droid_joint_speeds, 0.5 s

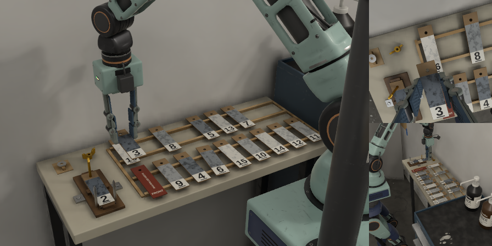R joints -24 38 1 93 -2 49 26, 518 221 101, 1 -1 -100, 0 -100 1, 35. Torso joints 396. Base. Camera -452 579 738, 76 -41 -51, -48 -88 -1

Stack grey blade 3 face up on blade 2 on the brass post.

[-0.32, 0.05, 0.02, -0.09, -0.01, 0.04, 0.36, 0.81, 0.000, 0.000, 0.000, 0.000]
